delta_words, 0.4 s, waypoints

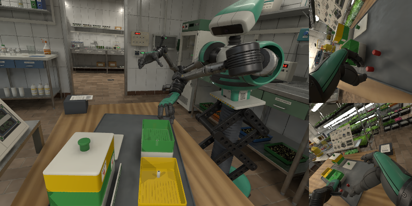R -11 112 941, 19 48 -85, -97 -4 -24, 96, tips 15 -12 123, 21 106 124, 4 106 125, -13 107 122, -28 104 102. L 82 333 672, 19 91 -36, 78 8 62, 28, tips 15 -25 124, 23 -68 125, 7 -69 125, -10 -40 66, -22 -39 60. Camera 388, 2 34 94, 100 -6 0

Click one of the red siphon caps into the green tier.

R right 0 L left 2 down 30 near 1 close 8t500495500i500505500m500505500r500500500l500500500
